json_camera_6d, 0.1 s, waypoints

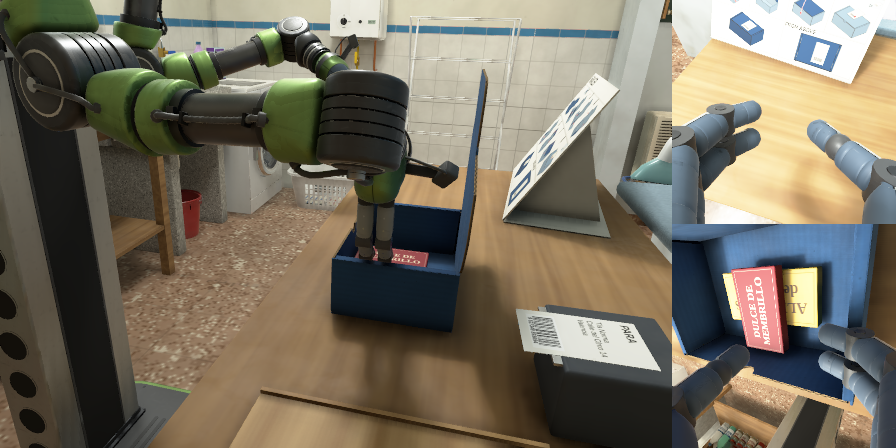R 60 8 628, 9 65 75, -23 75 -62, 52, tips 0 -35 145, 12 34 147, -12 34 147. L 90 -267 1062, 83 53 17, -4 37 -93, 34, tips 0 26 146, 12 -25 147, -12 -25 146. Base. Camera 1206, 3 -93 -37
{"right": {"position": [0.060, 0.008, 0.628], "rotation": [0.968, 0.115, -0.221, -0.231, 0.749, -0.621], "gripper": 0.052, "thumb": [0.000, -0.035, 0.145], "index": [0.012, 0.034, 0.147], "middle": [-0.012, 0.034, 0.147]}, "left": {"position": [0.090, -0.267, 1.062], "rotation": [0.556, -0.762, -0.332, -0.043, 0.372, -0.927], "gripper": 0.034, "thumb": [0.000, 0.026, 0.146], "index": [0.012, -0.025, 0.147], "middle": [-0.012, -0.025, 0.146]}, "base": [0.000, 0.000, 0.000]}

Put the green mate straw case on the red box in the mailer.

{"right": {"position": [0.059, 0.016, 0.632], "rotation": [0.968, 0.116, -0.222, -0.234, 0.735, -0.637], "gripper": 0.052, "thumb": [0.000, -0.036, 0.146], "index": [0.012, 0.035, 0.147], "middle": [-0.012, 0.034, 0.147]}, "left": {"position": [0.090, -0.267, 1.061], "rotation": [0.554, -0.763, -0.333, -0.043, 0.373, -0.927], "gripper": 0.034, "thumb": [0.000, 0.026, 0.145], "index": [0.012, -0.025, 0.147], "middle": [-0.012, -0.025, 0.147]}, "base": [0.000, 0.000, 0.000]}
